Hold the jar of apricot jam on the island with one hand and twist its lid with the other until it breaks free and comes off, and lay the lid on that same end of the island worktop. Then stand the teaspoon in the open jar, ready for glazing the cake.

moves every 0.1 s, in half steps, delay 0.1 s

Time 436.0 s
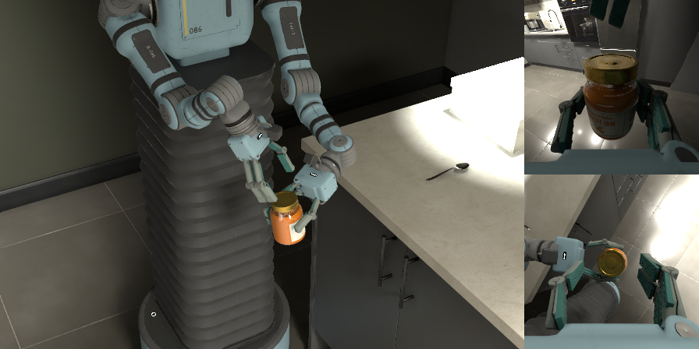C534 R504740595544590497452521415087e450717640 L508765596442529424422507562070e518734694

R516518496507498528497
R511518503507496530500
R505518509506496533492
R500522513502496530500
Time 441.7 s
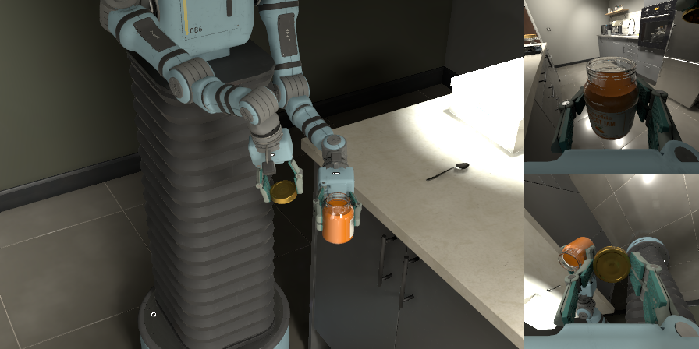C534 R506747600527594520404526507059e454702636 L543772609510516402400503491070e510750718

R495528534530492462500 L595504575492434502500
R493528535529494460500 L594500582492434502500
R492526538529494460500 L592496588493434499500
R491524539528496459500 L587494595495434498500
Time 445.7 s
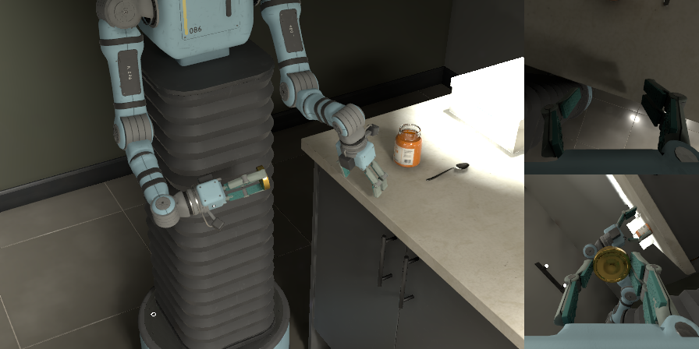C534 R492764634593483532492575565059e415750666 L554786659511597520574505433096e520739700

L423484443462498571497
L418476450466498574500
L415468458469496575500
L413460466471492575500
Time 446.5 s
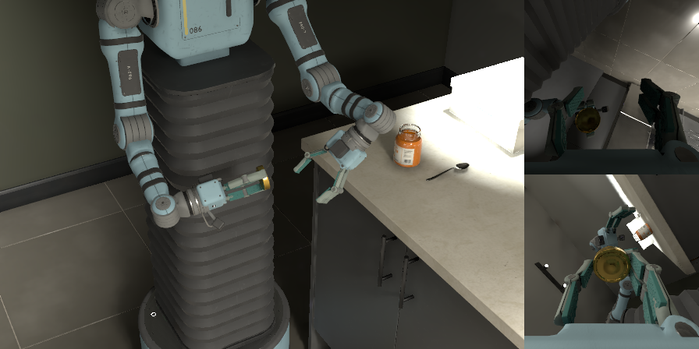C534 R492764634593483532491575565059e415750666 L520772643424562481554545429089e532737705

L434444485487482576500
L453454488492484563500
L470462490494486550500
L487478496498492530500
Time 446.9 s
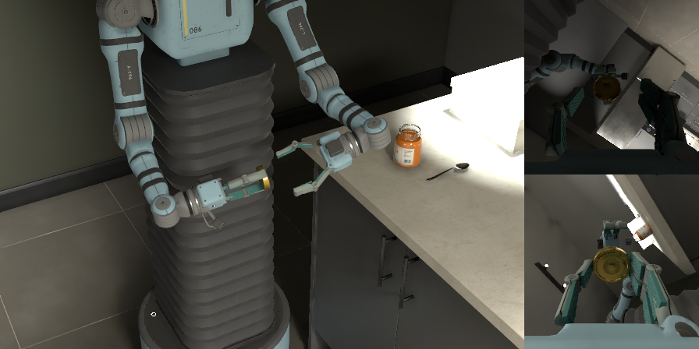C534 R492764634593483532491575565059e415750666 L510762641408522469538561431089e530740708

hold
hold
L502500499
hold
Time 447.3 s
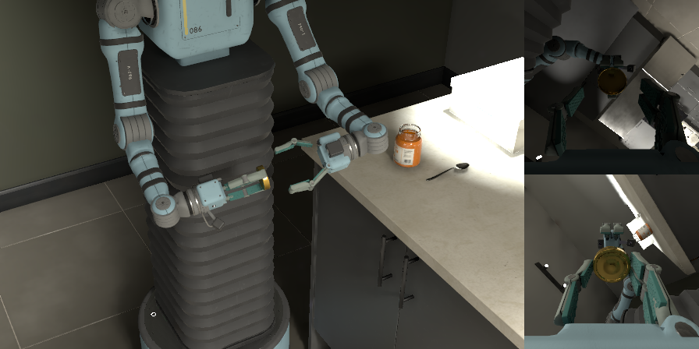C534 R492764634593483532491575565059e415750666 L509761640407517468535563431089e530740708

hold
hold
L489502497500500500497
L478504493500500500495
L467506488
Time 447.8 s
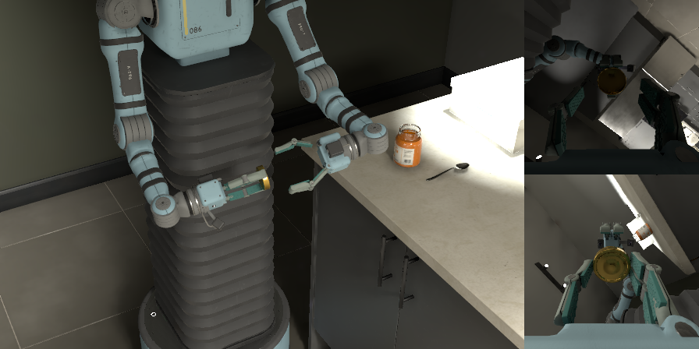C534 R492764634593483532491575565059e415750666 L509761640407517468535563431086e530740708

L460508487500500500495
L462506488
L468506490
L476504492499498498497
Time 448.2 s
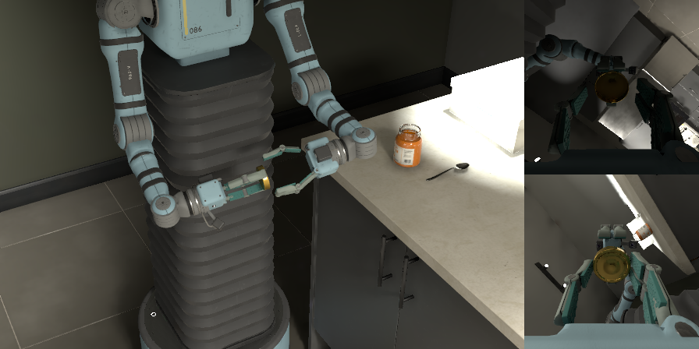C534 R492764634593483532492575565059e415750666 L500763637407517468535563431079e524742706

L484502495
L492500497500500500500
hold
hold
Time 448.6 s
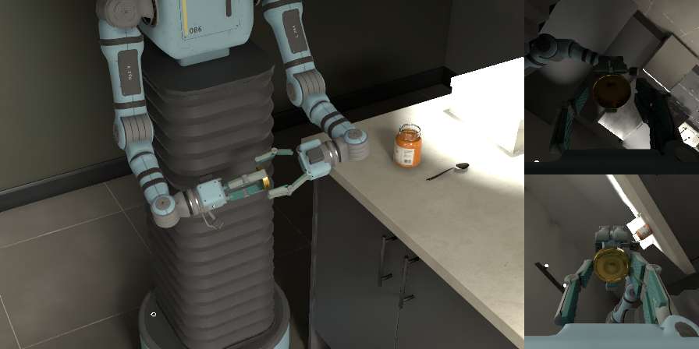C534 R492764634593483532492575565059e415750666 L497764636407517468536563431076e522742706

L500500500500500500460
L500500500500500500460
L500500500500500500460
L500500500500500500490
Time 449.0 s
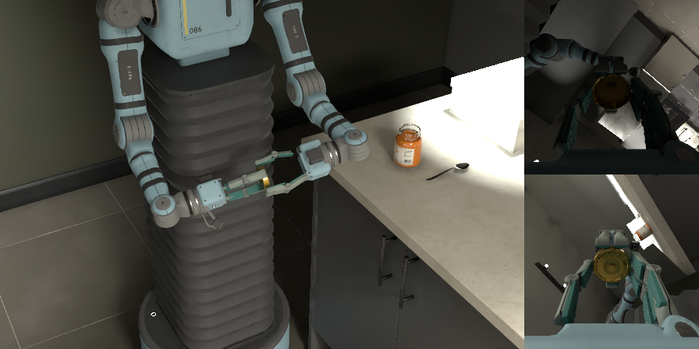C534 R492764634593483532491575565059e415750666 L497764636407517468535563431060e522742706

L500500500500500500490
L500500500500500500490
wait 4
R500500500500500500526
hold
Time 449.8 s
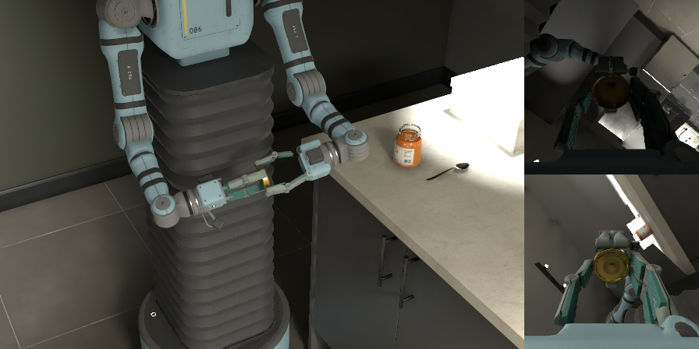C534 R492764634593483532492575565059e415750666 L497764636407517468535563431059e522742706

hold
hold
hold
hold
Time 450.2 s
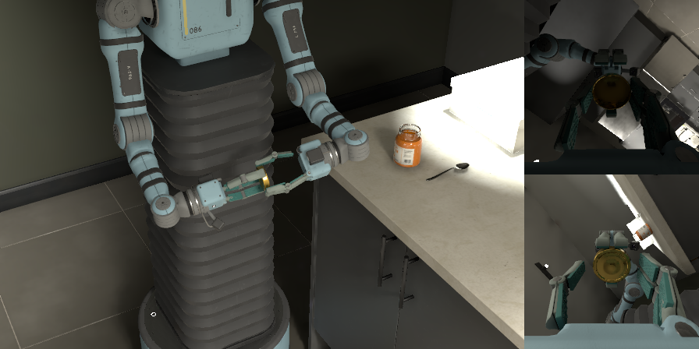C534 R492764634593483532492575565085e415750666 L497764636407517468535563431059e522742706

R495500498 L506498504
R485502497 L520496508
R474506493 L540494513
R465508489 L559494519503500496500
R465506489 L578504521507500483500
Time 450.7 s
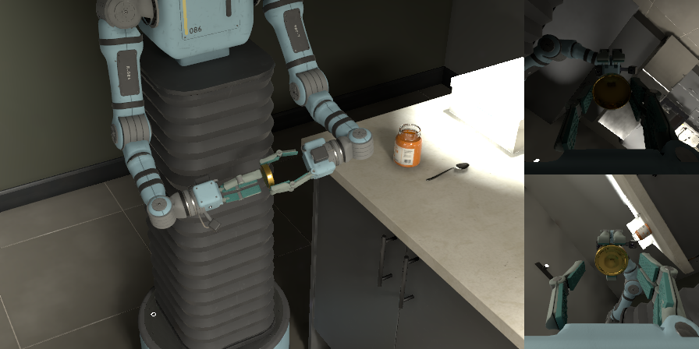C534 R488765633593483532492575565085e412750664 L503763638407517468536563431059e527741707

R470504490499498498500 L596522516513500464500
R481502494 L607536512520498451500
L615542510525496444500
R497500499 L623542511530492440500
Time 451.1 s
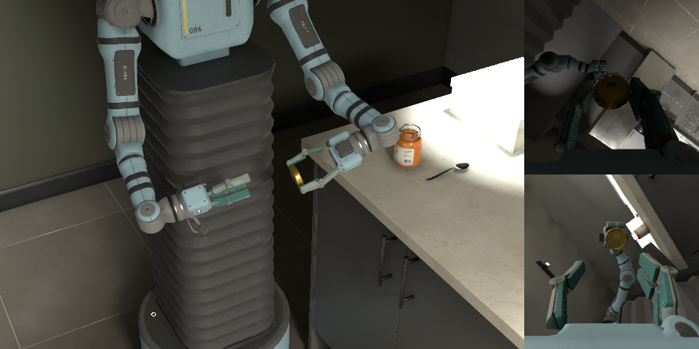C534 R483766631593483533492576565085e410749662 L523768641415543470552559438059e538735706

L625540512532490439500
L624538515530488440500
L624536517530486440500
L625532521529486438500
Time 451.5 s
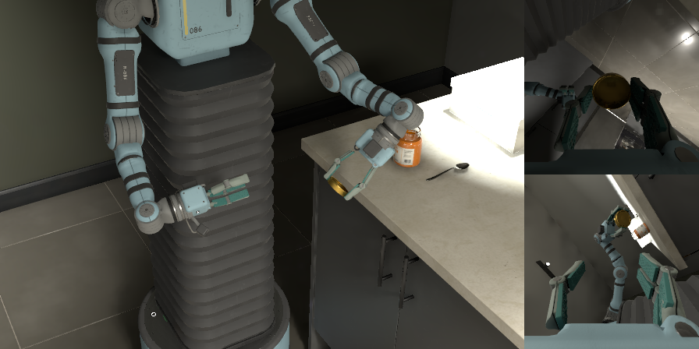C534 R483766631593483533492576565085e410749662 L548776644441578478577545454059e545727703

L623528525529486438500
L622524527528488436500
L620520528525490435500
L599524526522492446500
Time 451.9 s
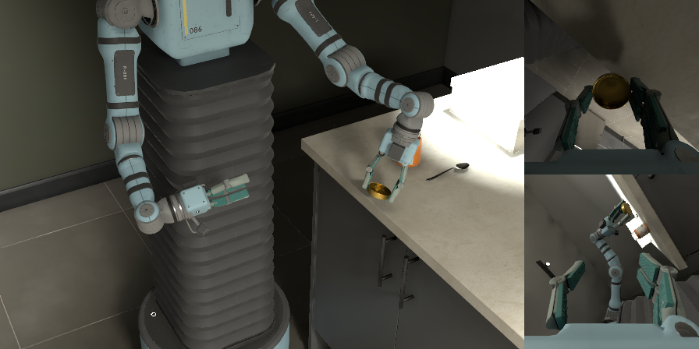C534 R483766631593482533492576565085e410749662 L573782650479597492593517468059e546723700

L558538513514496466500
L525542505
L507530501500500491500
L502514499500500496521
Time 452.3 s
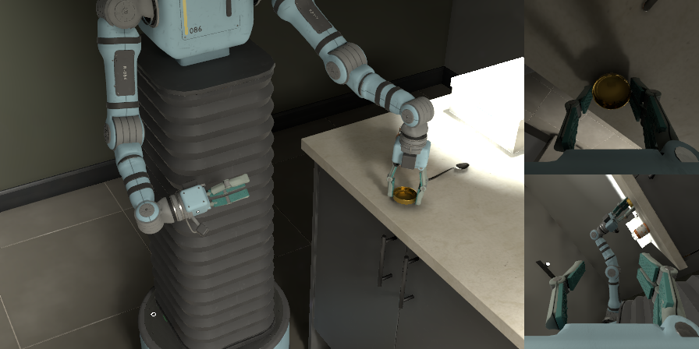C534 R483766631593482533492576565085e410749662 L584789653498600500596502471059e546721698

hold
hold
hold
hold
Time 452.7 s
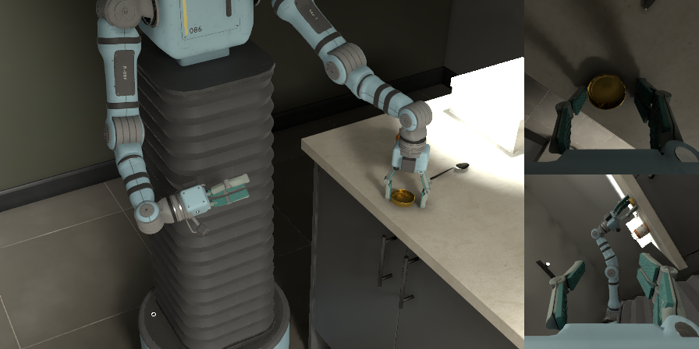C534 R483766631593482533492576565085e410749662 L584790653500600500596500471081e546720697

hold
L498492501500500500503
L500476500
L505464504498486501500
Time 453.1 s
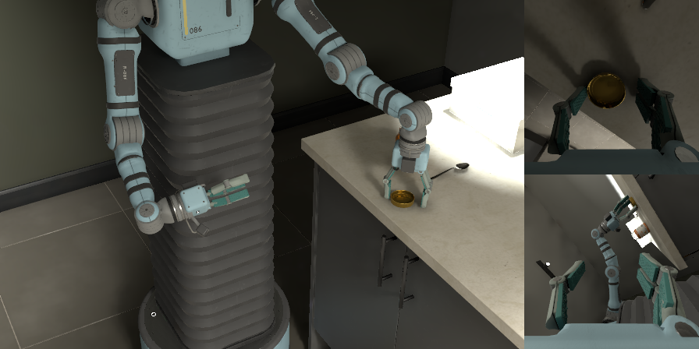C534 R483766631593482533492576565085e410749662 L584789653500600500596500471083e546721698

L514460509498460501500
L522466516499438503494
L525476519499428503500
L526486520499424503490
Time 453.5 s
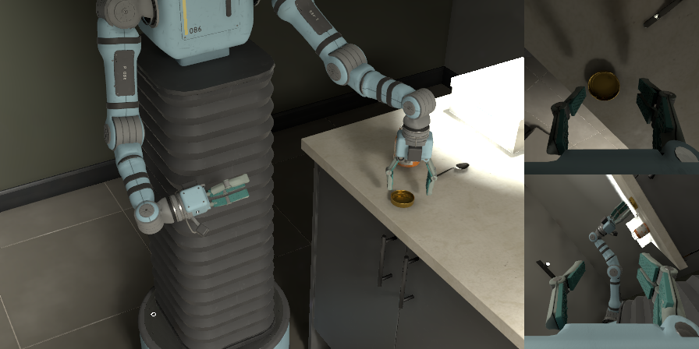C534 R483766631593482533492576565085e410749662 L587782654500600499600500496083e547722700

L526494520499422503500
L529496521498424501496
L529496521497424499500
L530498523497422499496
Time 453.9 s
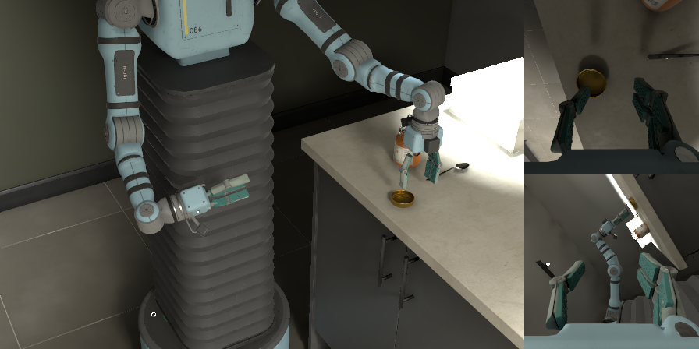C534 R483766631593482533492576565085e410749662 L593780659499600497584502554069e552721704

L528500524497422499500
L529500526498422501496
L528500528498422501500
L525502532498424501496
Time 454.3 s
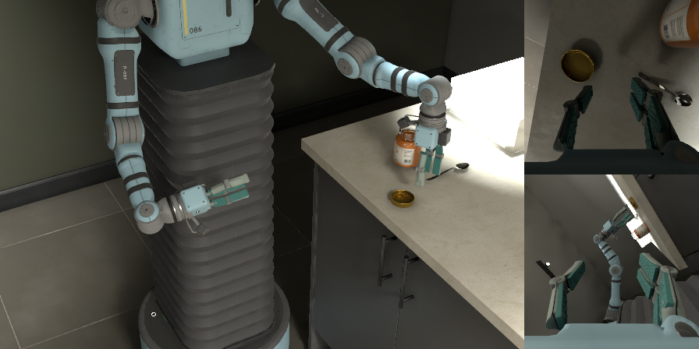C534 R483766631593482533492576565085e410749662 L599780664501600496541503591060e555720708

L524504537501422502500
L523506544502422504500
L520506548504424503500
L515506546504432503500
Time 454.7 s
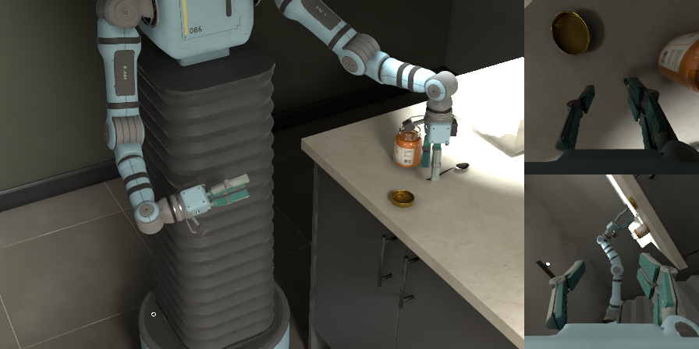C534 R483766631593482533492576565085e410749662 L603781671501600497493503600056e557720711

L511504539504446503500
L507502528504464503500
hold
R500500500 L501500502
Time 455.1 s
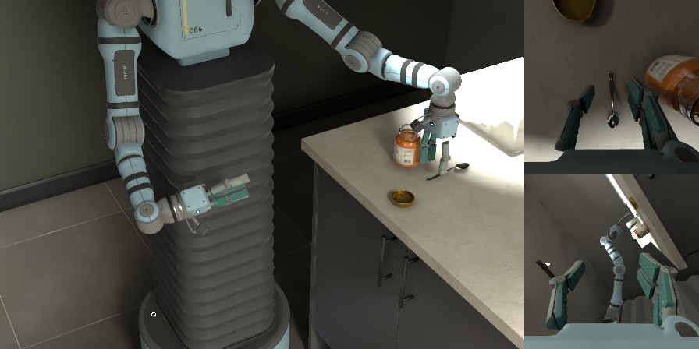C534 R483766631593482533492576565085e410749662 L606782679500600499455501589056e558721716

L499500498500500500500
hold
hold
hold
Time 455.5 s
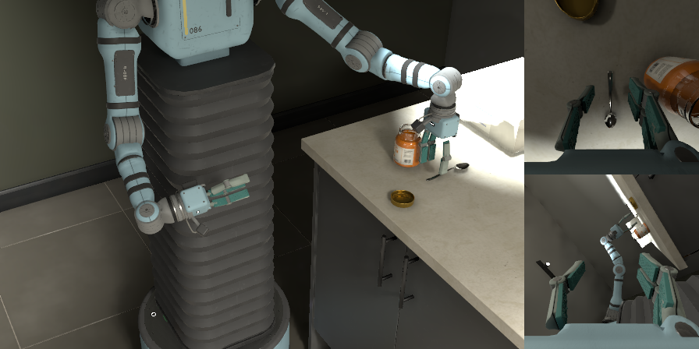C534 R483766631593482533492576565085e410749662 L606782679500600500453500588056e559721716

L500502500500500500478
L500506500
L502510499
L501512497
L501512497500498500500
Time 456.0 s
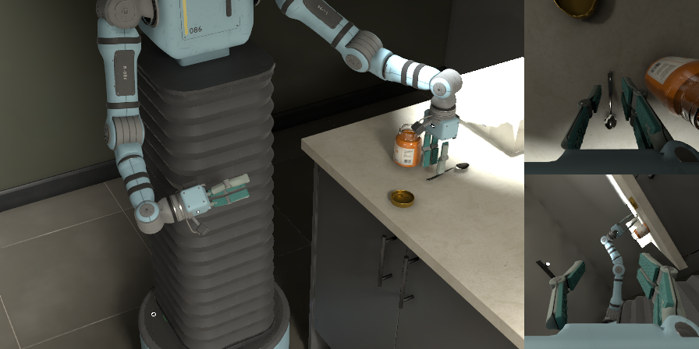C534 R483766631593482533492576565085e410749662 L606784679500600500453500588034e559720715

L501510497
L503510496499498498490
L502510499
L502512499
